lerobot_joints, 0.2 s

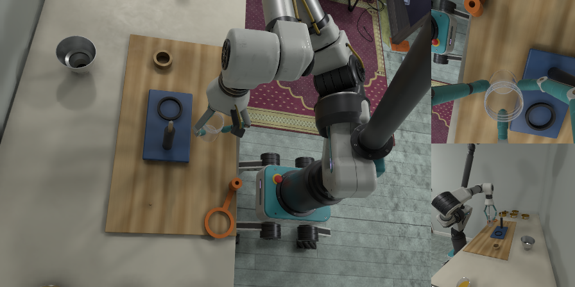R joints 150 33 -81 124 132 -96 111, 472 -33 119, 0 0 -100, 96 -28 0, 45, tips 0 -28 199, 25 15 200, -25 14 199. Torso joints 87. Camera 587 262 817, -17 -33 -93, -98 -6 19
{"j1.pos": 150.0, "j2.pos": 33.4, "j3.pos": -80.5, "j4.pos": 123.6, "j5.pos": 131.6, "j6.pos": -96.3, "j7.pos": 111.2, "grip.pos": 26, "thumb_x.pos": 0.0, "thumb_y.pos": -28.2, "thumb_z.pos": 199.0, "index_x.pos": 25.1, "index_y.pos": 14.9, "index_z.pos": 199.6, "middle_x.pos": -25.3, "middle_y.pos": 14.1, "middle_z.pos": 199.1, "t1.pos": 86.9}

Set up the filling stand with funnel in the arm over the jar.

{"j1.pos": 148.5, "j2.pos": 35.4, "j3.pos": -81.2, "j4.pos": 116.8, "j5.pos": 129.1, "j6.pos": -101.6, "j7.pos": 103.7, "grip.pos": 17, "thumb_x.pos": 0.0, "thumb_y.pos": -14.5, "thumb_z.pos": 195.7, "index_x.pos": 7.1, "index_y.pos": 4.2, "index_z.pos": 194.0, "middle_x.pos": -8.2, "middle_y.pos": 4.1, "middle_z.pos": 193.7, "t1.pos": 86.7}
